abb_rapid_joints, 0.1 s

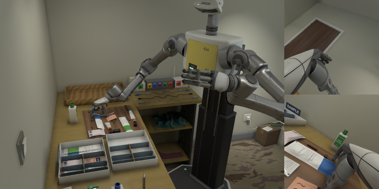R joints -7 53 -24 90 -3 -27 75, 529 -539 21, 25 4 -97, 91 -35 22, 34, tips 14 17 124, 16 86 126, 7 47 81, -11 43 71. L joints 7 66 0 128 9 -18 135, 591 327 610, 54 -84 -2, -79 -50 -35, 104, tips 9 10 133, 25 -112 135, 7 -113 135, -11 -113 131. Torso joints 861. Base. Camera 1276 918 930, -56 -71 -41, -79 62 1
T_ROB_R: MoveAbsJ [-7.5,52.6,-23.6,90.4,-2.8,-26.7,74.9], vmax, fine, tool0;
T_ROB_R: g_MoveTo 33.5;
T_ROB_R: Set_thumb [13.9,16.7,124.4];
T_ROB_R: Set_index [16.3,85.7,126.4];
T_ROB_R: Set_middle [6.7,47.1,80.6];
T_ROB_R: Set_ring [-10.9,43.4,71.4];
T_ROB_L: MoveAbsJ [7.0,66.5,-0.2,128.0,8.9,-17.7,134.6], vmax, fine, tool0;
T_ROB_L: g_MoveTo 103.7;
T_ROB_L: Set_thumb [8.8,9.9,133.1];
T_ROB_L: Set_index [24.9,-112.5,134.8];
T_ROB_L: Set_middle [6.5,-112.5,135.3];
T_ROB_L: Set_ring [-11.4,-113.2,131.3];
Set_torso [861.1];
Set_base [0.0,0.0,0.0];

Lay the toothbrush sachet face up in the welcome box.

T_ROB_R: MoveAbsJ [-7.6,51.6,-23.1,89.6,-3.8,-26.1,74.8], vmax, fine, tool0;
T_ROB_R: g_MoveTo 27.4;
T_ROB_R: Set_thumb [14.9,20.5,122.6];
T_ROB_R: Set_index [16.3,81.2,123.8];
T_ROB_R: Set_middle [6.0,47.0,80.2];
T_ROB_R: Set_ring [-10.9,43.4,71.5];
T_ROB_L: MoveAbsJ [7.1,66.5,-0.2,128.0,8.9,-17.8,134.6], vmax, fine, tool0;
Set_base [-0.1,0.2,0.0];
